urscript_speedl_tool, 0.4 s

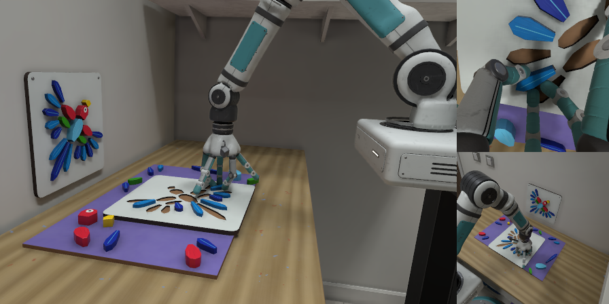R -9 316 943, 0 100 0, -65 0 76, 22, tips 0 -19 147, 110 -36 132, 11 15 146, -11 16 147, -109 -36 132. Base. Camera 350, 1 23 97, 100 -5 0

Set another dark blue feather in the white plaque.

speedl(in_tool([0.013, 0.041, -0.046, 0.00, 0.00, 0.31]), a=5)
rq_move(215)
set_thumb([0.000, -0.003, 0.000])
set_index([0.003, -0.002, -0.003])
set_middle([0.002, 0.005, 0.000])
set_ring([-0.004, 0.004, 0.000])
set_little([-0.004, -0.003, -0.004])
set_base([0.000, 0.000, 0.000])
